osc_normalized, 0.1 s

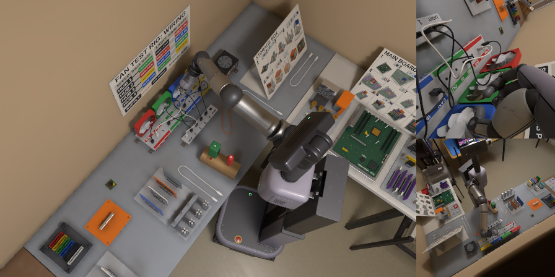R 570 -367 966, 19 -11 -98, 34 94 -4, 7, tips 14 25 90, 15 53 91, 6 37 62, -9 34 56. Base. Camera 286 414 2443, 7 -36 -93, -95 -29 5

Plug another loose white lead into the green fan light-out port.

[-0.155, -0.030, -0.020, 0.007, 0.055, -0.005, 0.82, 0.000, 0.000, 0.000, 0.000, 0.000, 0.000, 0.000, 0.000, 0.000, 0.000, 0.000, 0.000, 0.000, 0.000, 0.000]
